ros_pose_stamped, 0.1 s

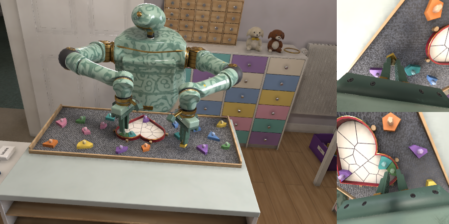R 542 -67 60, 0 0 -100, 92 -39 0, 20. L 594 185 58, 0 0 -100, -86 -51 0, 13. Base. Camera 1533 108 734, -86 1 -51, -3 100 6
right_pose: {position: {x: 0.5416, y: -0.0669, z: 0.0605}, orientation: {x: 0.834, y: 0.552, z: 0.001, w: 0.002}}
right_gripper: {position: 0.0197}
left_pose: {position: {x: 0.5944, y: 0.1851, z: 0.0579}, orientation: {x: -0.868, y: 0.496, z: -0.001, w: 0.001}}
left_gripper: {position: 0.0127}
base: {forward: 0.0000, left: 0.0000, turn_left: 0.000}

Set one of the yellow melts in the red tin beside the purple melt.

right_pose: {position: {x: 0.5477, y: -0.0663, z: 0.0673}, orientation: {x: 0.802, y: 0.598, z: 0.001, w: -0.001}}
left_pose: {position: {x: 0.5798, y: 0.1710, z: 0.0743}, orientation: {x: -0.820, y: 0.573, z: -0.001, w: 0.001}}
left_gripper: {position: 0.0087}
